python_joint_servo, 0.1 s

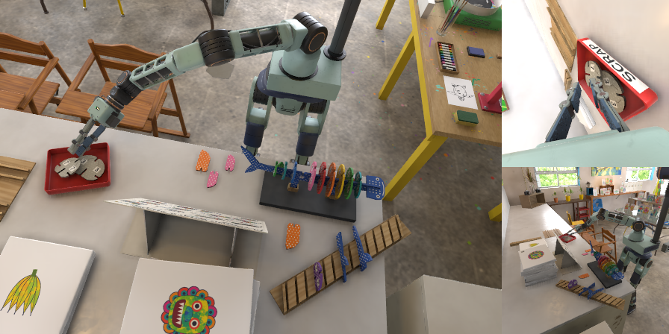R joints 45 75 -39 69 132 51 -27, 490 -691 70, 75 -47 -47, -39 25 -89, 24. Torso joints 425. Base. Camera 1120 -94 1100, -55 -1 -83, -15 98 9
arm.servo_j([0.786, 1.313, -0.677, 1.197, 2.310, 0.884, -0.479])
arm.gripper.move(0.024)
torso.move(0.425)
base.move(0.000, 0.000, 0.000)

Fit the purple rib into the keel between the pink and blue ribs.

arm.servo_j([0.753, 1.225, -0.689, 1.319, 2.290, 0.918, -0.505])
